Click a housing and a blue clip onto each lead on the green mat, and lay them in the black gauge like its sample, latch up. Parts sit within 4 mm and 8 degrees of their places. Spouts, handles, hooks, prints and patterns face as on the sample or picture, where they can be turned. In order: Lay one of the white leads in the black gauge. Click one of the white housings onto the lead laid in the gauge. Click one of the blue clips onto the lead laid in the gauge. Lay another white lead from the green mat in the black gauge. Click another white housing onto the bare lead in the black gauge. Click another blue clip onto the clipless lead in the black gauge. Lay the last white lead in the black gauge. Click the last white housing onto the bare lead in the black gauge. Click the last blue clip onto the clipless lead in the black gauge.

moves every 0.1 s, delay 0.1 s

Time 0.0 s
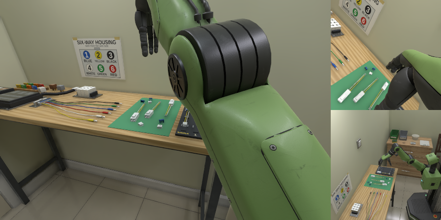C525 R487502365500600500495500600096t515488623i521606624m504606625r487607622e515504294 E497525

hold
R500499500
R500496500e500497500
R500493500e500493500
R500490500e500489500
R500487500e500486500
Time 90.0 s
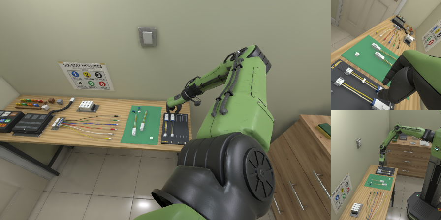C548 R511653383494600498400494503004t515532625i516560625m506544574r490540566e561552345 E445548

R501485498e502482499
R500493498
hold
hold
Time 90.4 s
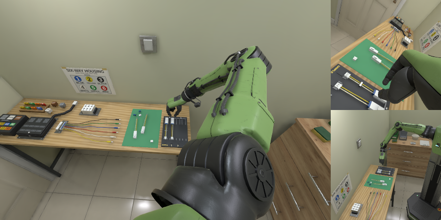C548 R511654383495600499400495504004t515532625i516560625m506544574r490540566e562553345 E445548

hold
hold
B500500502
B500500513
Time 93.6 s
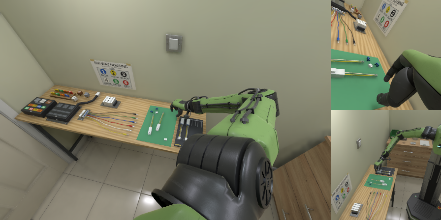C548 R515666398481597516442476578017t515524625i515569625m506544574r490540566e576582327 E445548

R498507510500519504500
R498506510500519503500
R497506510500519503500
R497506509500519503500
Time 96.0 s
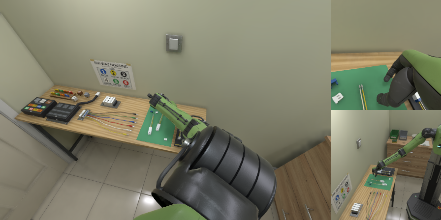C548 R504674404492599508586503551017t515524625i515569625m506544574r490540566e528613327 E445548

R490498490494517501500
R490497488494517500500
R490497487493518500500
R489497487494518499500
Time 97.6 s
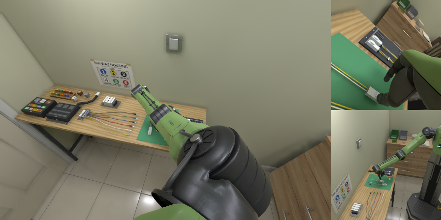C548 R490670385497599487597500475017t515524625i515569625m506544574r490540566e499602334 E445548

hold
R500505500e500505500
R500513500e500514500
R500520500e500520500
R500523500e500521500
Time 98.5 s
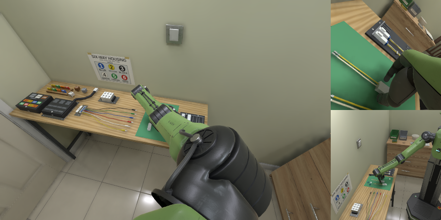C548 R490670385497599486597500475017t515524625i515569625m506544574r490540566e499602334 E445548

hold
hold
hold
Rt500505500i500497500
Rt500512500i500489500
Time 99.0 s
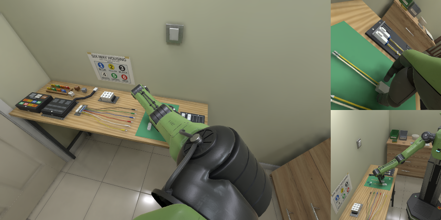C548 R490670385497599487597500475017t515524625i515569625m506544574r490540566e499602334 E445548

Rt500507499i500493500
Rt501506499i501495499m500500499r500500499
Rt501510497i501492497m500500497r500500497
Rt501512497i501490497
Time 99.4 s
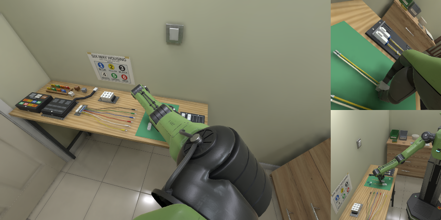C548 R490670385497599487597500475006t515532624i516562625m506544574r490540565e499602334 E445548

Ri501490497m500500497r500500497
Rm500500497r500500497
Rm500500497
Rm500500497r500501497
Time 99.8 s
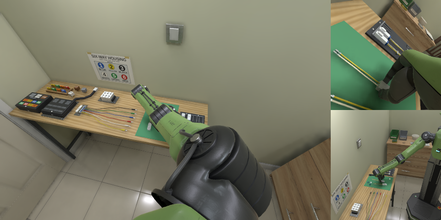C548 R490670385497599487597500475005t515533624i515562625m506544570r490540561e499602334 E445548

Rm500500497r500501497
hold
R500495500m500500497r500501498e500496500
R500487500e500488500
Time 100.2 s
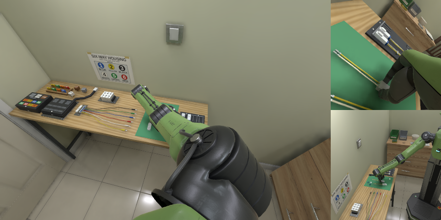C548 R490670385497599487597500475005t515533624i515562625m507544566r490541558e499602334 E445548

R500480500m500500497e500481500
R500477499m500501498r500501499e500479500
R500479499e500478500
R500487499e499484500
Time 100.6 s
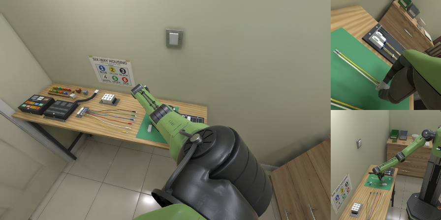C548 R490669385497599487597500475005t515533624i515562625m507545563r490542556e499601334 E445548

hold
hold
hold
hold
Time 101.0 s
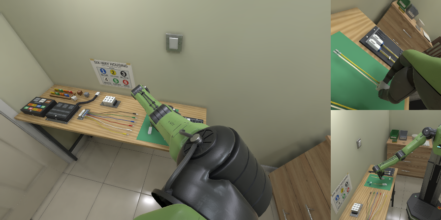C548 R490670385497599487597500475005t515533624i515562625m507545563r490543556e499602334 E445548

hold
R503499503501497501500
R505500507501493502500
R508500509502489503500
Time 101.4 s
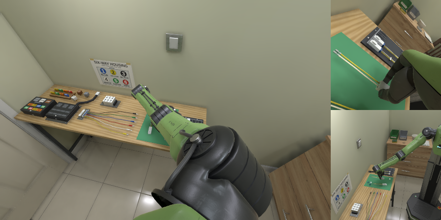C548 R491670386496599487598502480005t515533624i515562625m507545563r490543556e501603334 E445548

R510500511503486503500
R512500513504484503500
R514500514504482502500
R515501514505481501500
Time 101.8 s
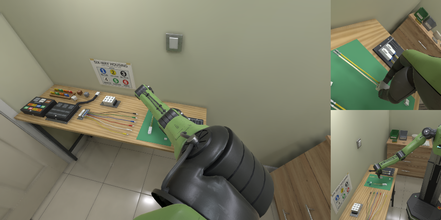C548 R496670392495599491600506503005t515533624i515562625m507545563r490543556e510608332 E445548

R516501514505482501500
R517501513506482500500
R517501514506482499500
R517501513506482499500
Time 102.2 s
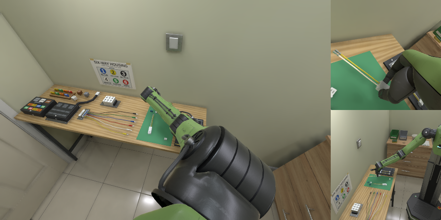C548 R503670398496600498595504530005t515533624i515562625m507545563r490543556e522612329 E445548

R517501513506482498500
R516501512506483498500
R516500513506483497500
R515500512506482497500
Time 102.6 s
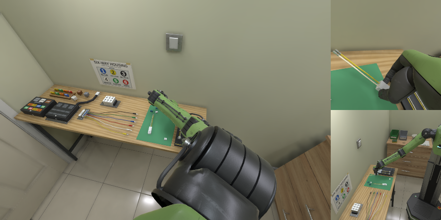C548 R510671404499600506584498554005t515533624i515562625m507545563r490543556e533613327 E445548

R515500511506482497500
R514500510506483497500
R513499510506483497500
R512499510505482496500
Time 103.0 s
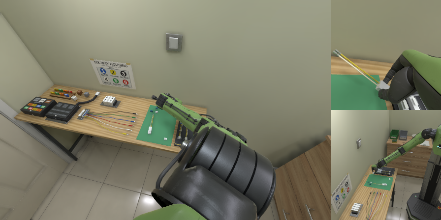C548 R516671408501599513570490571005t515533624i515562625m507545563r490543556e541612326 E445548

R511499508505482496500
R511500507505482496500
R511500506505482496500
R510500505504482496500
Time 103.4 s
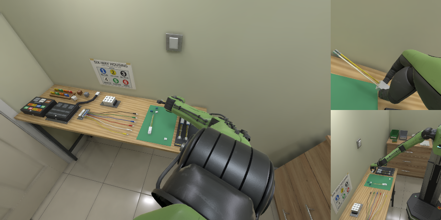C548 R521670412502598521544480587005t515533624i515562625m507545563r490543556e554607324 E445548

R509500504504482496500
R508500503503482496500
R508500501503482496500
R507500500502482497500
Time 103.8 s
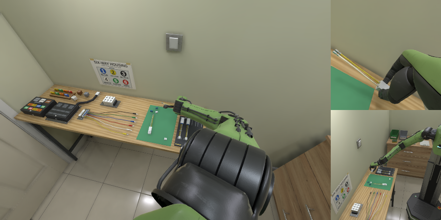C548 R525671414502597526518474595005t515533624i515562625m507545563r490543556e563602324 E445548

R507501498502482497500
R507501496501482496500
R507501495501482496500
R507501494500482496500
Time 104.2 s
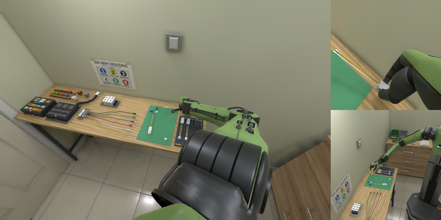C548 R528671413500596528491472596005t515533624i515562625m507545563r490543556e569596324 E445548

R507502492499482496500
R507501491499482496500
R508501490499482496500
R508501489498482496500
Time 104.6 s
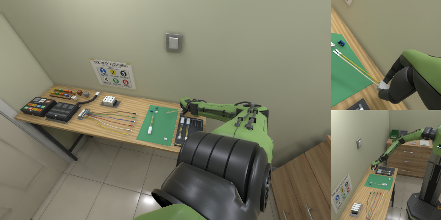C548 R531672409498596526464475590005t515533624i515562625m507545563r490543556e574589325 E445548

R508502488498482496500
R509501487498482496500
R509501487498482496500
R509500486498483496500
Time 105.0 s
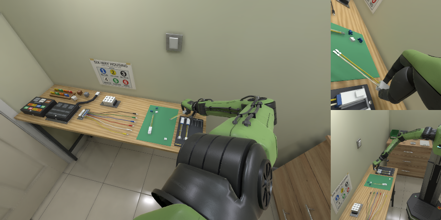C548 R534672404498597523440480577005t515533624i515562625m507545563r490543556e577583326 E445548

R510500485497483495500
R511500484497483495500
R511500483497482496500
R510499484497482496500
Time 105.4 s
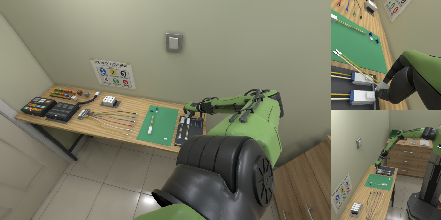C548 R539673397499598519421487560005t515533624i515562625m507545563r490543556e578577328 E445548

R511499484498483495500
R511499484498483495500
R511498483498483495500
R510498485498484496500
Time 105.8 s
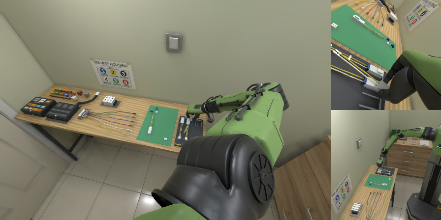C548 R543672390501599516408495538005t515533624i515562625m507545563r490543556e578571330 E445548

R509499488499486497500
R507499491499489497500
R505499493499493498500
R502499496499496499500
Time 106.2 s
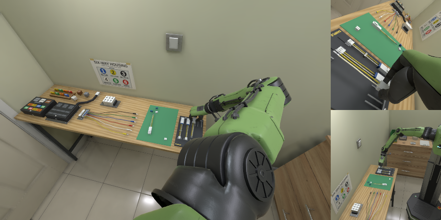C548 R547672386502599515403499522005t515533624i515562625m507545563r490543556e578569331 E445548

hold
R500500499
hold
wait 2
R500502500
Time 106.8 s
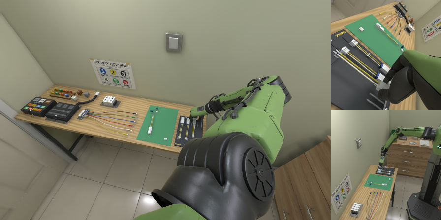C548 R547672385503599515402499521005t515533624i515562625m507545563r490543556e577568331 E445548

R500509500e500509500
R500516500e500516501
R499518501e500518501
R499514501e499514501
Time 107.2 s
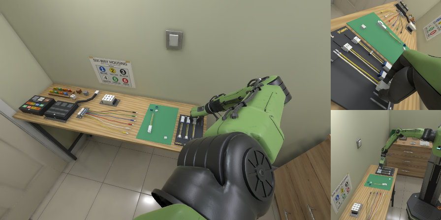C548 R547672385503599515402499521005t515533624i515562625m507545563r490543556e577568331 E445548

hold
hold
hold
hold
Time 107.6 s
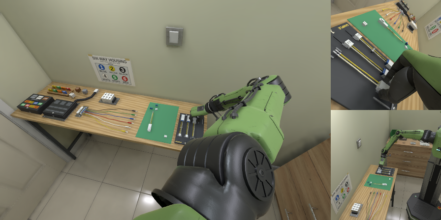C548 R547672386503599515402499521005t515533624i515562625m507545563r490543556e577568331 E445548

hold
R500500500
R501500501
R501500501501500500500
R500500501
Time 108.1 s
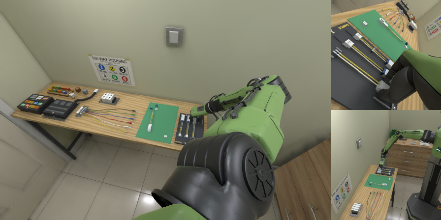C548 R547672386503599515402499521005t515533624i515562625m507545563r490543556e577568331 E445548

hold
R500500501
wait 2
Rt501508498i501492498
Rt500503499i500497499
Rt500499500i500501500
Rt500498500i500502500
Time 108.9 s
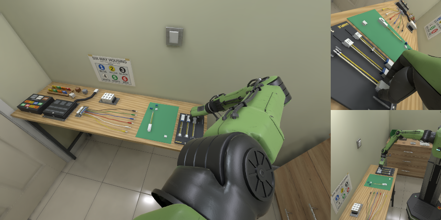C548 R547672386503599516402499521007t515532624i515563625m507545563r490543556e578569331 E445548

Rt500497500i500503500
R500500500t500497500i500503500
Rt500496500i500502500m500500502r500499502
Rm500499505r500499505
Rm500498507r500498506
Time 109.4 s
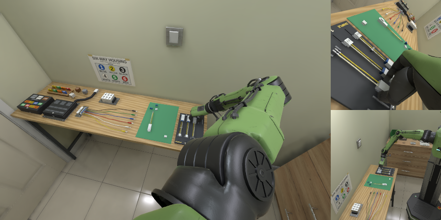C548 R547672386503599516402499521012t515529624i515566625m507545563r490542556e578569331 E445548

Rm500499506r500499505
R501500499m500499503
Rm500500502
R502500500
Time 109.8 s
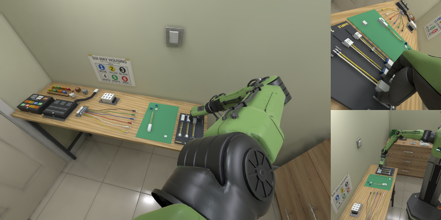C548 R547672386503599516402499521011t515528624i515567625m507543571r490541563e578569331 E445548

Rt500498500
hold
Rt500496501
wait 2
R500495499t499495501e500495500
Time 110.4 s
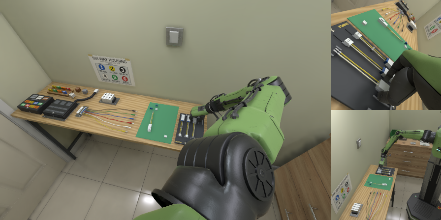C548 R548672386503599516402499521011t515529624i515567625m507543572r490541563e578569331 E445548

R501488499e500487500
R500481499t500498500r500500501e500481500
R500481499t500502499m499500502r500500502e500482500
R499488499e500488500
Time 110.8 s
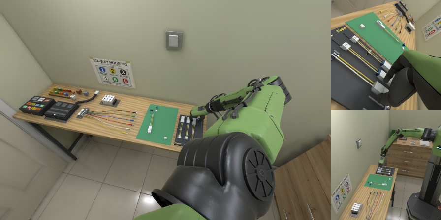C548 R548672386503599516402499521014t515525625i515567625m507543572r490541564e578569331 E445548

hold
Rm500501501r500499501
hold
Rr500500501
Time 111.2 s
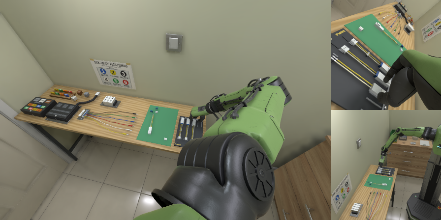C548 R548672386503599516402499521013t515527624i515567625m506543574r490540566e578569331 E445548

R500499500
Rt500499501i499502501
Rt500491502i499511502
Rt500477502i499525501
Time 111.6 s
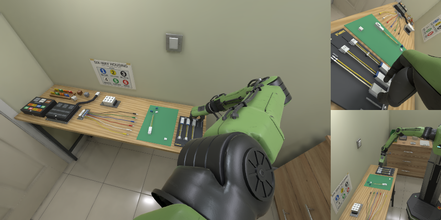C548 R548672386503599516402499521018t515524625i515571627m506544574r490540566e578569331 E445548

Rt500468499i500531498
Rt501471497i501526496
Rt500482497
hold
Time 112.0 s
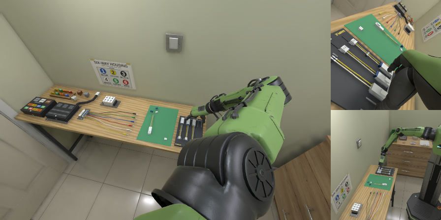C548 R548672386503599516402499521069t515490624i515604624m506544574r490540566e578569331 E445548

hold
hold
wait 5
B500500492
B500500475
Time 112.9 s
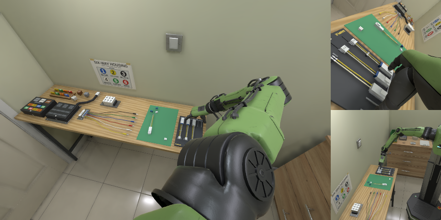C548 R548672386503599516402499521072t515488623i515605623m506544574r490540566e578569331 E445548

R501500499 B500500456
B500500444
R503500499 B500500443
B500500452
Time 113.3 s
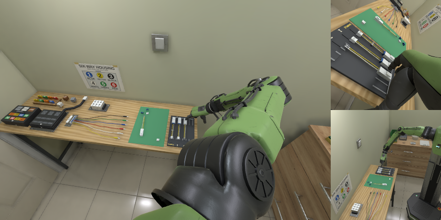C548 R548672386503599516402499521072t515488623i515605623m506544574r490540566e580569329 E445548

B500500469
R497499501
R496499501
hold
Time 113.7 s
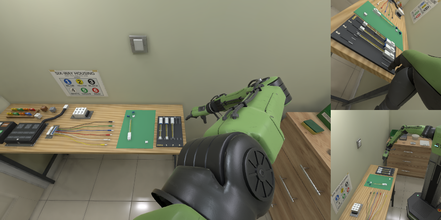C548 R548672386502599516402499521072t515488623i515605623m506544574r490540566e577569331 E445548

hold
R501500499
hold
hold
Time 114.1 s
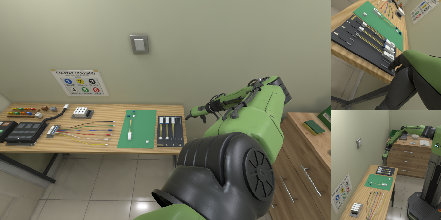C548 R548672386503599516402499521072t515488623i515605623m506544574r490540566e578569331 E445548

hold
hold
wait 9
R495497498500497500500t500509502i499491502
R489494497499493500500t500516501i499482498
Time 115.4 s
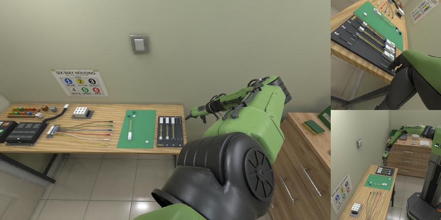C548 R547671386502599516402499520069t515490623i515603624m506544574r490540566e577568331 E445548

R483491495499488500500t500515499i500483495
R479489493499485501500t500510495i500486488
R476487492499483501500t500510489i501489486
R474486491499482501500t501511484i502490489
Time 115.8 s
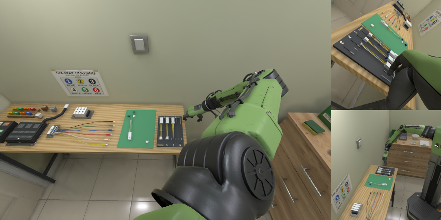C548 R539667383498599515400498499038t515508619i515580613m506544574r490540566e573563336 E445548

R474486490498482501500t501510487i502490495
R473485490498482501500t501512493i501491499
R473485490499481501500t501510498i500495500
R474485491499481501500t501510499i500495500
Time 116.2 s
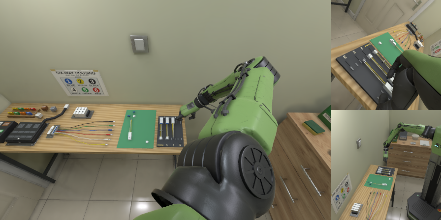C548 R527661379493599512404497472018t517523607i517569608m506544574r490540566e566557342 E445548

R474484490499482501500t499498499i500498499r500500499
R474484490499482501500t500498499i501496498m500500498r500500497
R474484489498481501500t501500500i500498500m500500501r500499500
R474485490498481501500t501503501m500500501r500500501
